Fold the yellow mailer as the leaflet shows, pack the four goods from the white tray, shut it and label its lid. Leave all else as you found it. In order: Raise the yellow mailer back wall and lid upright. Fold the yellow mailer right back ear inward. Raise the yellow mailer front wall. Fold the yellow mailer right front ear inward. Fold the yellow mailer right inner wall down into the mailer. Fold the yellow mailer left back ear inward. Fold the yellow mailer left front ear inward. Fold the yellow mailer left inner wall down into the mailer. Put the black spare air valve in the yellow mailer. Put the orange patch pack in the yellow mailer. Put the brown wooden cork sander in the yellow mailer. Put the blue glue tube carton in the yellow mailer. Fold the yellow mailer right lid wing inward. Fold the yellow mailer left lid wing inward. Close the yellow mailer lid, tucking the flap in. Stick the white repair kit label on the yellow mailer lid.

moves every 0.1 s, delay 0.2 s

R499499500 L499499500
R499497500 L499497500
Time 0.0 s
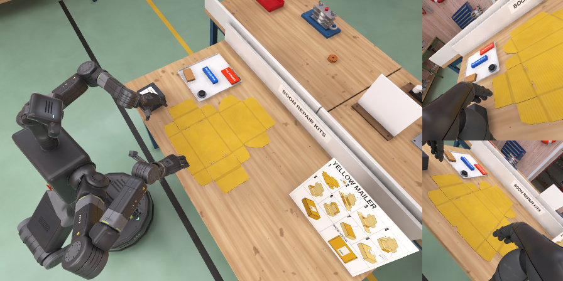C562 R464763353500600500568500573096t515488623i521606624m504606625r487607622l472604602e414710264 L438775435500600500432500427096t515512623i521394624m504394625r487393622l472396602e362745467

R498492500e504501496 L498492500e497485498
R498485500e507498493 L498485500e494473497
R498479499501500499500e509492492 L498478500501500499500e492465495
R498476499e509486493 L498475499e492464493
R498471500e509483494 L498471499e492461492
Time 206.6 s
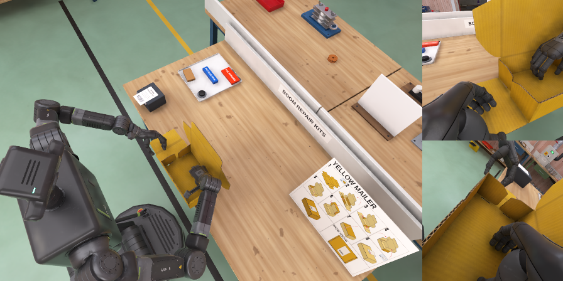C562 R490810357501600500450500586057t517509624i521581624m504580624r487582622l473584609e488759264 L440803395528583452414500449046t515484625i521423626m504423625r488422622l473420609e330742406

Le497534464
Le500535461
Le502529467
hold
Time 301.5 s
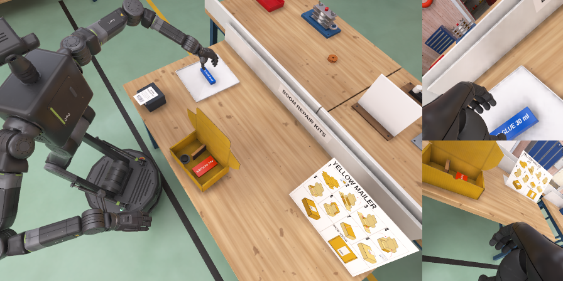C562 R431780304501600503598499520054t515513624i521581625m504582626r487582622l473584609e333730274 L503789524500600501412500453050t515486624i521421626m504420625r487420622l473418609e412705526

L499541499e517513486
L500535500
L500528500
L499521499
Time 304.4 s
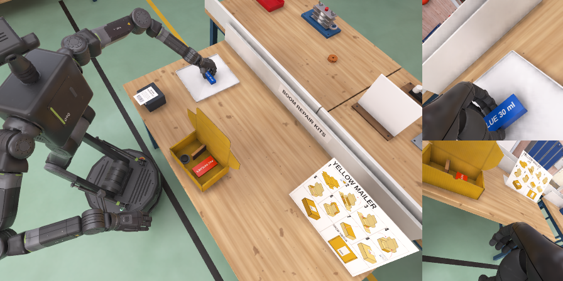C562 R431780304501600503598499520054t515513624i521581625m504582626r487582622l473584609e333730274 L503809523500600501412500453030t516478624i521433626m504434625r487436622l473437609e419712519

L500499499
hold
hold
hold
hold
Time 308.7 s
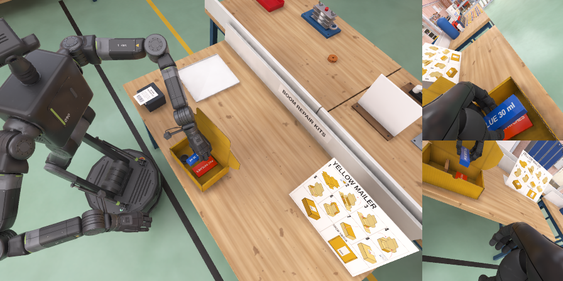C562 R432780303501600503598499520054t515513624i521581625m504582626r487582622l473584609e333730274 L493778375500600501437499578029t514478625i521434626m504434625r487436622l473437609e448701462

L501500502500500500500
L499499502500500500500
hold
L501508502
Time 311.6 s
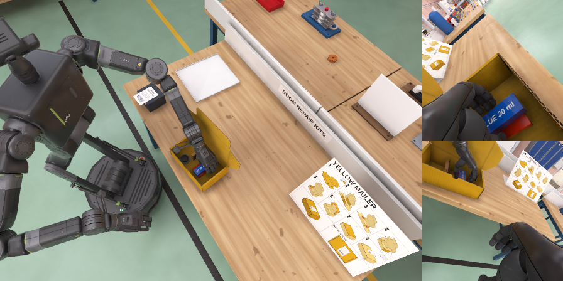C562 R432780303501600503598499520054t515513624i521581625m504582626r487582622l473584609e333730274 L498806375500600500437500578047t515485625i521422625m504422626r487421622l472420609e445721452

L499497501
L499491501
L499482501
L498467499e506477507
L495456498500499500500e507467509
L488450497500498500500e506462512
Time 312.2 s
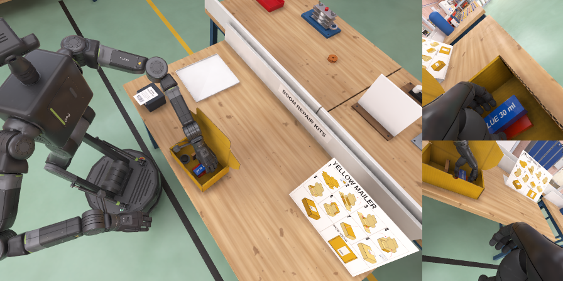C562 R432780303501600503598499520054t515513624i521581625m504582626r487582622l473584609e333730274 L498802375500600500437500578047t515484625i521422626m504422626r487421622l472420609e446717454

L479453498500496500500e504463514
L465465500500492500500r500501500
L451478503500488501500
L442488505500486501500
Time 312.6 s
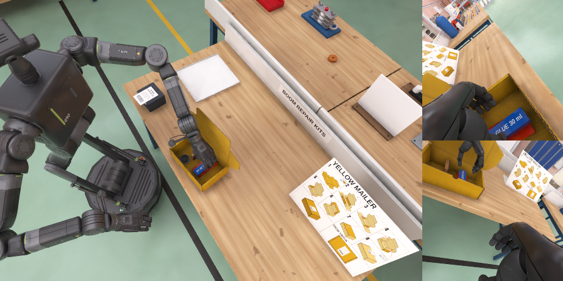C562 R432780303501600503598499520054t515513624i521581625m504582626r487582622l473584609e333730274 L493784373501600500434500575047t515484625i521422626m504422626r487421622l472420609e448703459

L439492505500484501500
L437493505500483500500e500502499
L436494506500483500500e500502490
L435494505500483500500e500504482
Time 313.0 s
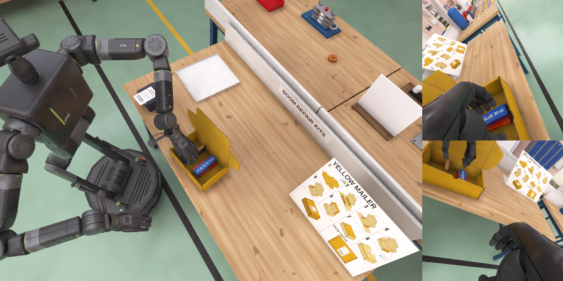C562 R431780303501600503598499520054t515513624i521581625m504582626r487582622l473584609e333730274 L470779374500600500421500561047t515484625i521422626m504422626r487422622l472420609e448701463

L440495505500485501500e500505479
L460497504501490501500
L483499502501496501500
hold
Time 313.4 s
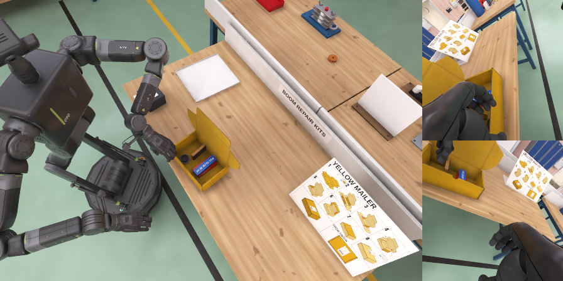C562 R431780303501600503598499520054t515513624i521581625m504582626r487582622l473584609e333731274 L446776375501600500409501542047t515484625i521422626m504422626r487422622l472420609e448702457

L500501501
hold
hold
hold
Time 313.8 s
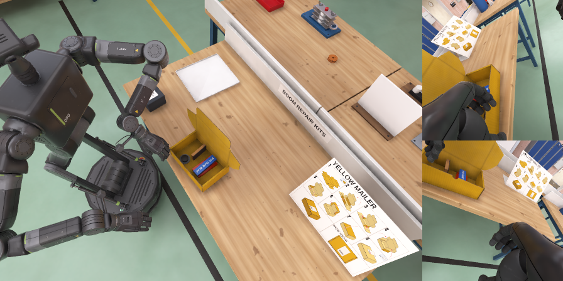C562 R432780303501600503598499520054t515513624i521581625m504582626r487582622l473584609e333731274 L445777375500600500409500541047t515484625i521422626m504422626r487422622l472420609e448702456

L498500502
hold
hold
hold
hold
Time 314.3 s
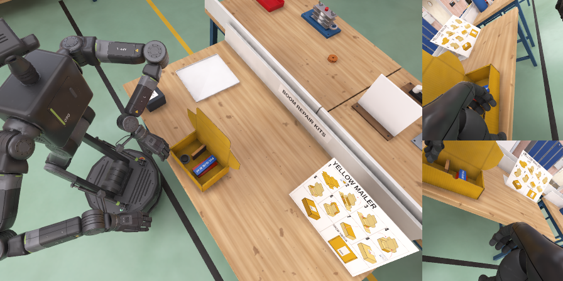C562 R431780303501600503598499520054t515513624i521581625m504582626r487582622l473584609e333731274 L444777376500600501409500541047t515484625i521422626m504422625r487422622l472420609e448703456

B501496505
B503490512
B506483522
B509476531
B512469540
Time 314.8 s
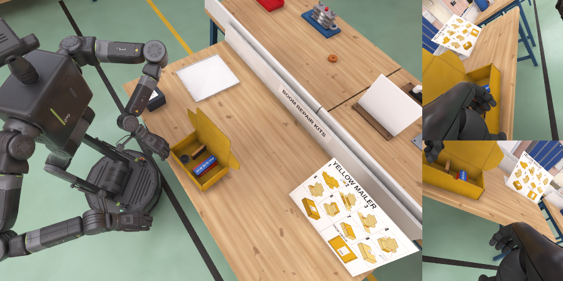C562 R434779303501600503598499522054t515513624i521581625m504582626r487582622l473584609e338730269 L445777376500600500408500539047t515484625i521422626m504422626r487422622l472420609e447703455

B514463547
B516458554
B518453561
B520449566
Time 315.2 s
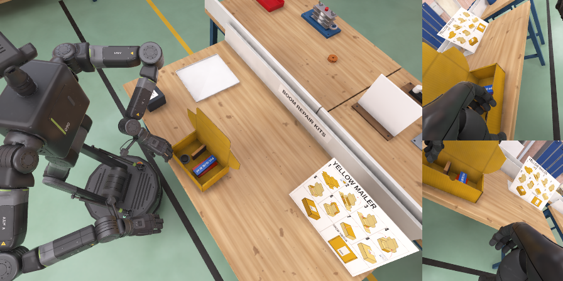C562 R447780299500600503594499534054t515513624i521581625m504582626r487582622l473584609e358730253 L450777373500600500404500527047t515484625i521422626m504422626r487422622l472420609e441703452

B522445570
B523443574
B524442576
B524441578
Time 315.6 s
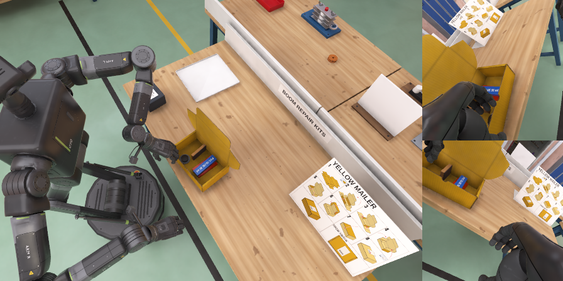C562 R470779297500600503586498552054t515513624i521581625m504582626r487582622l473584609e393730234 L458777369500600501400500507047t515484625i521422626m504422625r487422622l472420609e434703446

B525439579
B524441577
B524442575
B522445572
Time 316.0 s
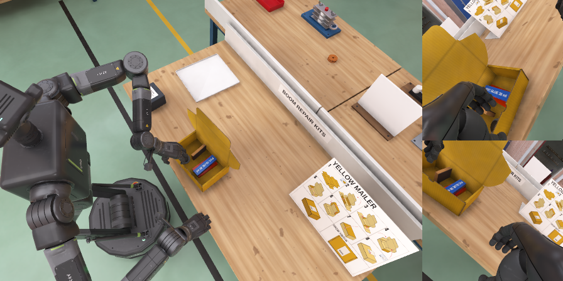C562 R497780300499600503572499570054t515513624i521581625m504582626r487582622l473584609e436731221 L468777368500600501401500485047t515484625i521422626m504422626r487422622l472420609e427703437

B520449567
B519452563
B517457556
B515461549
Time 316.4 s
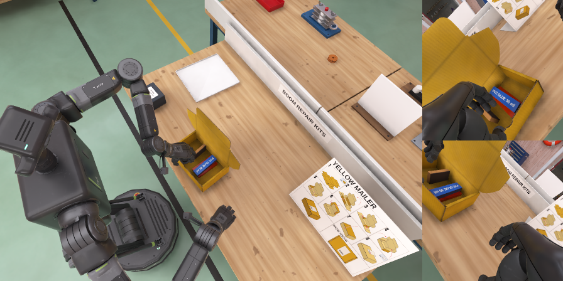C562 R519780309498600503556499583054t515513624i521581625m504582626r487582622l473584609e475731219 L477777369500600501406500465047t515484625i521422626m504422626r487422622l472420609e423703429

B512468541
B509474533
B506481525
B504488515
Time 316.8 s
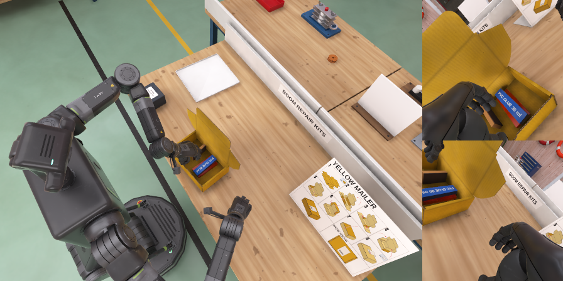C562 R534780317498600503544499590054t515513624i521581625m504582626r487582622l473584609e499731221 L484777371499600501412500452047t515484625i521422626m504422625r487422622l472420609e421703423

B502495507
hold
hold
hold
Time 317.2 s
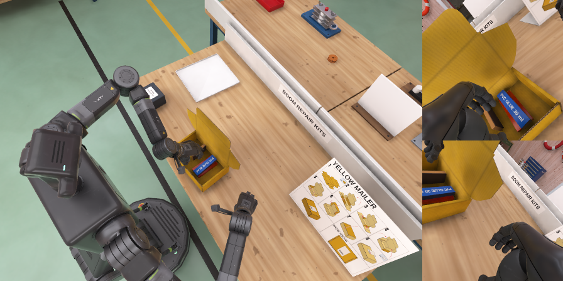C562 R537780319498600503540499592054t515513624i521581625m504582626r487582622l473584609e505731222 L485777371500600500414500449047t515484625i521422626m504422626r487422622l472420609e421703422

hold
hold
hold
hold
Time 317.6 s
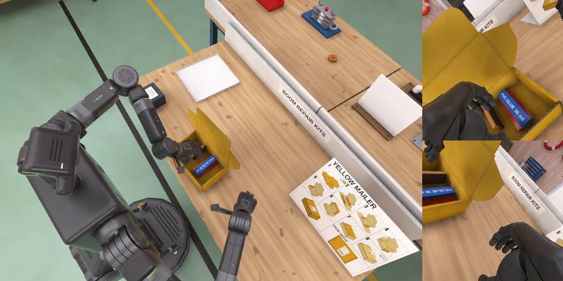C562 R537780319498600502540499592054t515513624i521581625m504582626r487582622l473584609e504731222 L485777372500600501414500449047t515484625i521422626m504422626r487422622l472420609e422703421

hold
R500495506497508508500t500503500i500497500m500497499r500497500l500498500 L498500499t500497500i500503500m500503500r500504500l500503500
R503491511494516515500t500505500i500495500m500495499r500495500l500495500 L499502497500499500500t500491500i500509500m500509500r500509500l500508500
R504488514492521519500i500495500m500495500r500495500 L499503496t500488500i500512500m500512500r500512499l500512500
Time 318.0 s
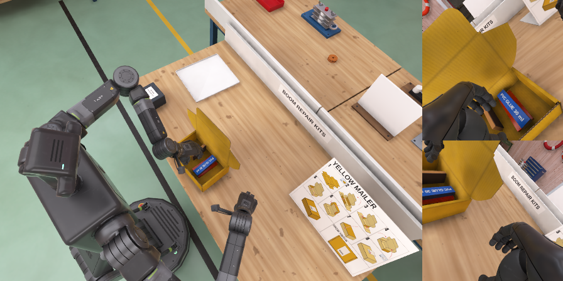C562 R537780319497600502541499591054t515513624i521581625m504582626r487582622l473584609e505732223 L485777371500600500414500449047t515484625i521422626m504422626r487422622l472420609e422703421

R504488514491521520500t500504500i500496500m500496500r500495500l500496500 L499503497t500495500i500505500m500504500r500505499l500506500
R503488514491521520500t500504500m500499500 L498502497499499500500t500489498i500506499m500503499r500505500l500506500
R503488514492520520500t501515498i500493499m500497499l500498500 L498502496t500499500i500503500m500503500r500502500l500502500
R503488513492521519500t500501500i500499500m500500501 L498502496500499500500t500496499i500503499m500502499r500503500l500503500
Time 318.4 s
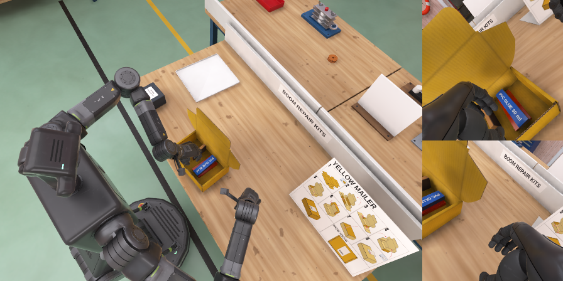C562 R538776324474597496560519578044t515517624i521576625m504576625r487577622l473579609e509737234 L485778370499600501415500448027t515475625i521432626m504432626r487433621l472430609e423704420

R502489512492520519500t501508499i500495499m500496500 L498502496500499500500t501483494i500510497m500506498
R502489512491521520500t500493501i500503500m500500501 L498502496t500499500i500501500m500501500
R502490512491520520500t500495501 L498502497500498500500t501490497i500505499m500503499
R502490512491521519500m500501500 L498502497t499509503i500495502m500499501
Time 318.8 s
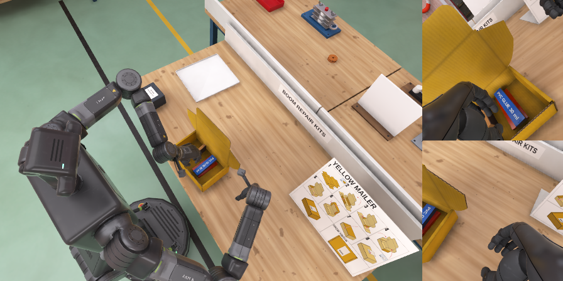C562 R538771330445583497571548552032t515525623i521571625m504574625r487575622l473577609e515739251 L485779368499600500416499447010t516463621i521440624m504436624r487435621l472433609e424705419

R502490512492521519500i500501501e509493524 L499503497i500497501
R502490511492521519500e510487519 L499503496499499500500
R501489511492520520500e511481515 L498502496
R501489511492520520500e510480513 L498502496500499501500
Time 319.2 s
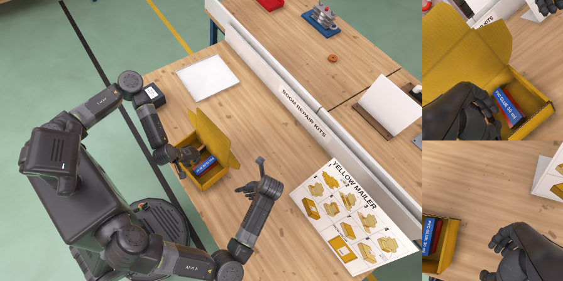C562 R539767335425565508565572524040t515520624i521574625m504574625r487575622l473577609e519737261 L485781367499600500416499445017t515469624i521436625m504436625r487435621l472433609e425707418

R501490510492521519500e508486514 L498502497500499501500
R501490510491521519500e506488513 L498503497
R500491511492521519500e505491513 L498502497500499500500
R500490511492521519500e505489510 L498502496500499500500
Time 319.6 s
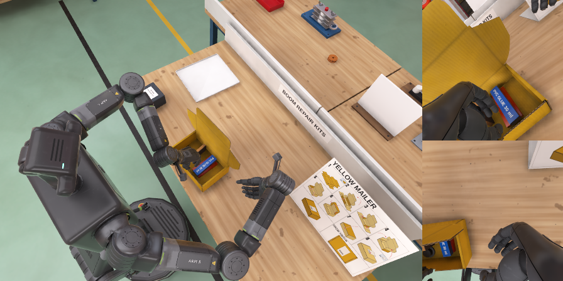C562 R539763340414545525546589498040t515519625i521574626m504574625r487575622l473577609e522730267 L485782366498600499417498444019t515470624i521436625m504436625r487435621l472433609e426708417

R499490510492521520500e503493509 L498502496
R499489510492520520500e502496509 L498502496499499500500
R499490510492521520500 L498502496
R499490510492521519500 L498502496500498500500
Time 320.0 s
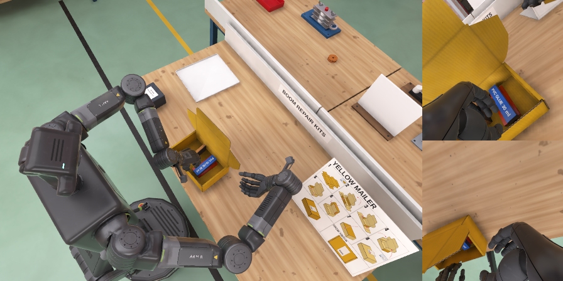C562 R540758345415525546517596478040t515519625i521574626m504574625r487575622l473577609e523727270 L484783364498600499418497443019t515470624i521436625m504436625r487435621l472433609e427709416

R498489510491521519500 L498502497
R497489510492520520500 L498502497500499500500
R497489511492521520500 L498503497
R497489511492521520500 L498503496500499500500
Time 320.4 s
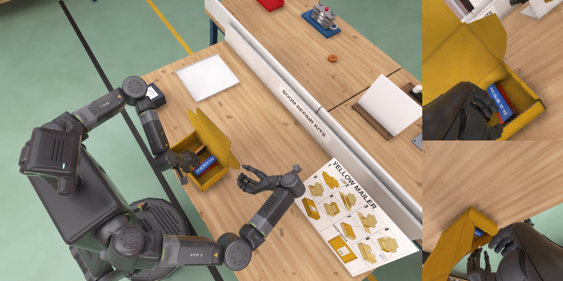C562 R540754350426511567483593466040t515519625i521574626m504574625r487575622l473577609e523729271 L484785363498600499419497441019t515470624i521436625m504436625r487435621l472433609e428711415

R498489510492519518500 L498502496
R498493506495513512500 L499501497499499500500
L499500500
R498498500500501501500
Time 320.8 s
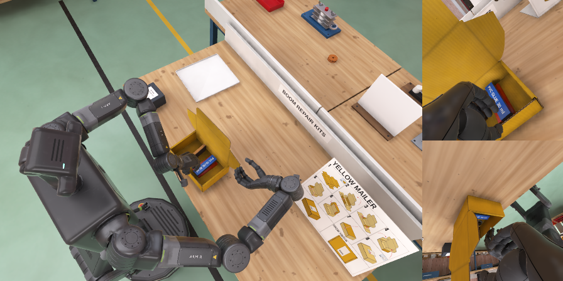C562 R540750354445502584451580466040t515519625i521574626m504574625r487575622l473577609e522732269 L484786361497600498420497440019t515470624i521436625m504436625r487435621l472433609e429712414

hold
hold
hold
hold
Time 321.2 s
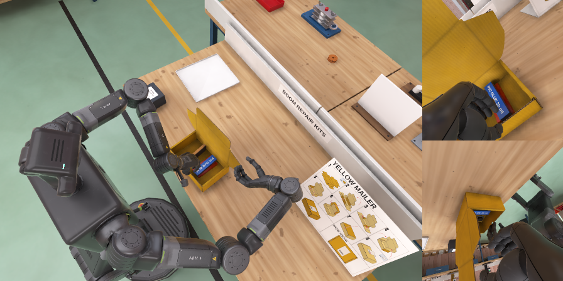C562 R540749355447502585448579466040t515519625i521574626m504574625r487575622l473577609e522732269 L484786361497600498420496440019t515470624i521436625m504436625r487435621l472433609e429712414

R497498501 L498498500
hold
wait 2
R490499511 L499505500
R481499521 L499512500e502506496
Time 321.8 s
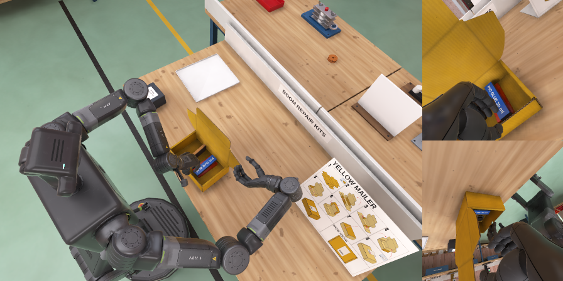C562 R540749355447502585448579466040t515519625i521574626m504574625r487575622l473577609e522732269 L484786361497600498420496440019t515470624i521436625m504436625r487435621l472433609e429712414

R476498528 L498517500e502508496
R477498527 L498516501
R476499527 L499516501
R476499526 L499515500
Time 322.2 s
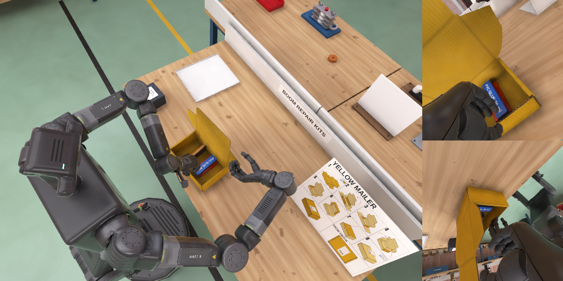C562 R533749363447502585448579466040t515519625i521574626m504574625r487575622l473577609e521734272 L484791361497600498420496440019t515470624i521436625m504436625r487435621l472433609e429715413

R477498526 L499515499
R478499525 L498515500
R485499516 L498509500
hold
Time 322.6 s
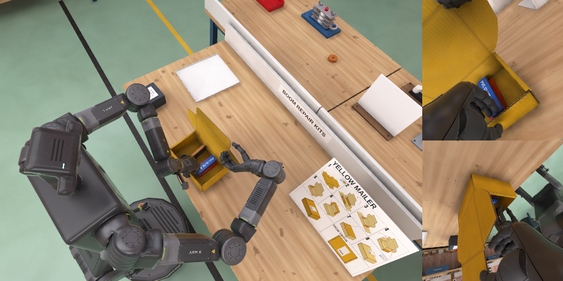C562 R524749373447502585448579466040t515519625i521574626m504574625r487575622l473577609e519736277 L484798361497600497420496440019t515470624i521436625m504436625r487435621l472433609e429719412

hold
hold
L499499500
Lt500498500i500502500m500502500r500503500l500503500
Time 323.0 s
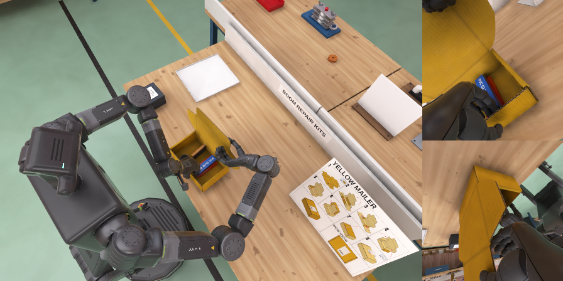C562 R522749376447502585448579466040t515519625i521574626m504574625r487575622l473577609e519737278 L484799361497600498420496440019t515470624i521436625m504436625r487435621l472433609e429720412

R499500501502499497500 Lt500496500i500505500m500504500r500505500l500505500
R499502501505498494500 Lt500496500m500504500l500505500
R499504500506497492500 Lt500496500i500505500m500504500r500505500l500505500
R499504499506496492500 L499500500t500497500i500505500m500504500r500505500l500505500
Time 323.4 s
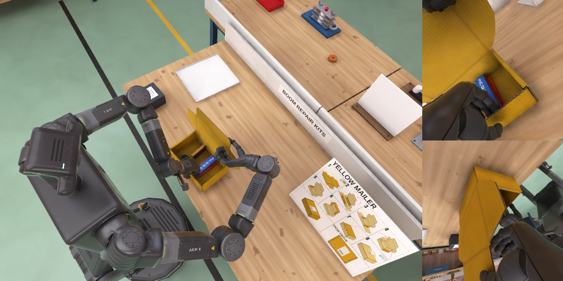C562 R522749376447501584450580467040t515519625i521574626m504574625r487575622l473577609e519737278 L484799361497600498420496440014t515468624i521439625m504438625r487439621l472437609e429720412

R498502500506496491500 L499504499t500497500i500505500m500504500r500505500l501506500
R496502499507497489500 L499508499t500496500i500505500m500504500r500505500l501506500
R494501498507498486500 L499507500t500501500i500505500m500504500r500505500l500505500
R491500496506498483500e501498483 L499503500i500504500m500505500l500503500e502499498
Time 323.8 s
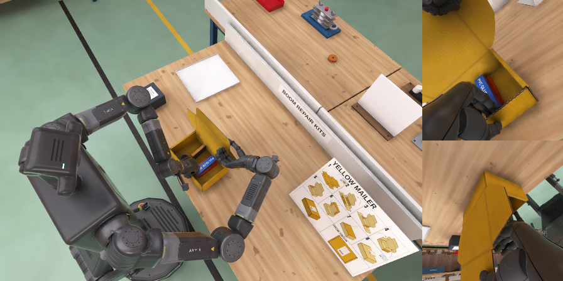C562 R522751376442500582462588473040t515519625i521574626m504574625r487575622l473577609e519738277 L484800361497600498420496440005t515465624i521445626m504443625r487445622l472443609e429721411

R489499495506498481500 Lm500505500
R488499494506498479500t499500500 Lt502483494i499508496m500502498r500504500l500503500
R488499494506498478500 Lt504467486i498516492m500505496
R488499495505498477500 Lt506458476i498522487m501508494
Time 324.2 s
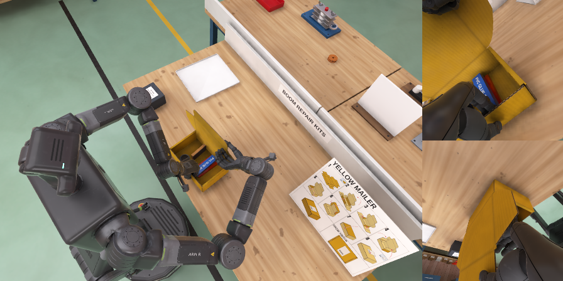C562 R519752374441506580484597481040t516519625i521574626m504574625r487575622l473577609e519738269 L484802361497600498420496440002t515465624i521448626m504449625r487449622l472447609e430721411

R488499495504498477500i501500499 Lt505462478i496523487r502508496
R488499496503499478500t496501499 Lt503462478i493524487m500509495r502509496l500501500
R489500496503500477500t495502499 Li496526486
R489500496502500476500t494502499 Lm500509495
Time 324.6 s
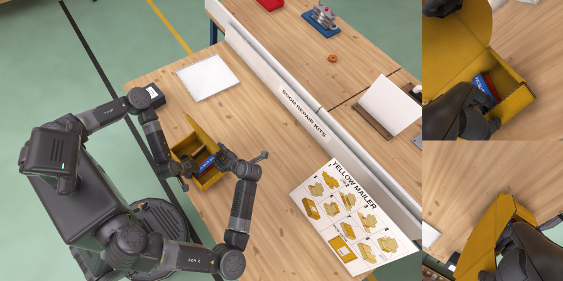C562 R515753372442519580514598487041t518518625i520575625m504574625r487575622l473577609e519736262 L484802361497600498420497440000t517460623i522448625m505449624r487450622l472450609e429721411

R490500496501499476500t493502499i502498500
R491500498499498476500t495503500i502499500m500499500 Lr502506497
R492501499498497476500t496508499i501497500m500498500
R493500501497497476500t497513498i501495499m500497499
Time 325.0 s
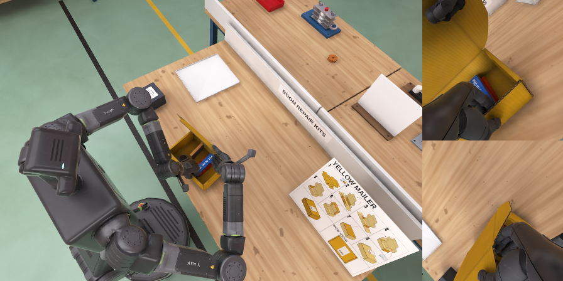C562 R511754370450533580543590490041t519518624i520575625m504574625r487575622l473577609e519735259 L484802361498600498420497440000t516460623i521447626m504449623r487452622l472451609e429721411

R494500501497497476500i501494499 Li497528485m501508496
R494502501497496476500t494509499i502495500m500499500 L499499500
R494504501497495476500t493505499i502498500m500501500
R494505501498494476500t492502500
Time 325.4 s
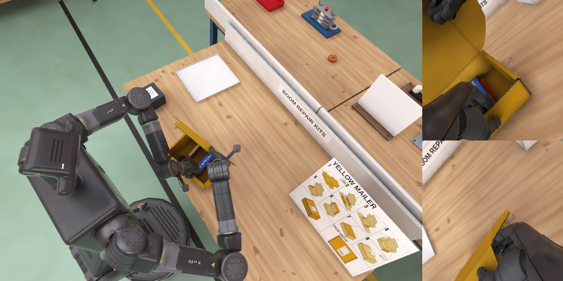C562 R509755370459550577568572489034t523523624i519573624m504571624r487575622l473577609e520734262 L484802361498600498420497440000t516459623i521446626m504449624r487453622l472451609e429721411

R494506501498493476500t492501500m500502500
R494508501499492477500t491499501i502502501e500501502 Lt503464479i497529484
R494509501499492477500e500501501
R495509501499492478500t491497500i501504501
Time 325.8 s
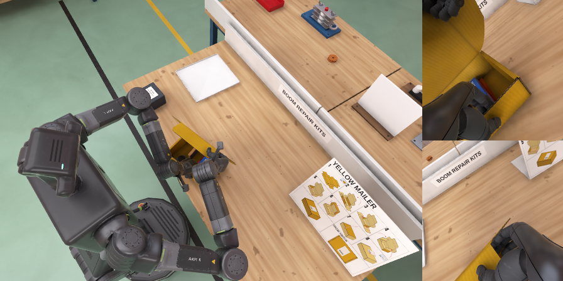C562 R509756369472562573588547494032t524524624i520569624m504573625r487575622l473577609e520733263 L484802361498600498420497440000t517459623i521446626m504449624r487453622l472451609e429721411

R495509500500492478500
R495509500502493478500
R496510499505494478500t491498501
R497510499506495480500
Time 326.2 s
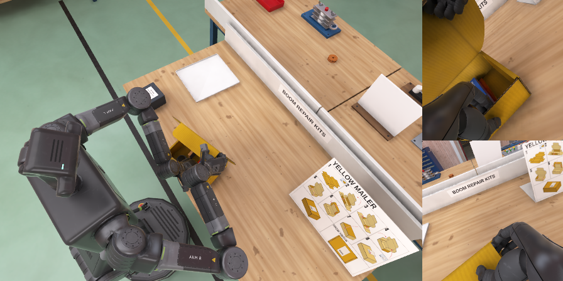C562 R508758369484567572598519504035t523522624i520571625m504573625r487575622l473577609e520735262 L484802361498600498420497440000t516459623i521446626m504449624r487453622l472451609e429721411

R497507500504497487500t493501500m500498500r500492500l500492500 Lt502464479
hold
R499502501500499498500
R499502501 Li497530483m501507496
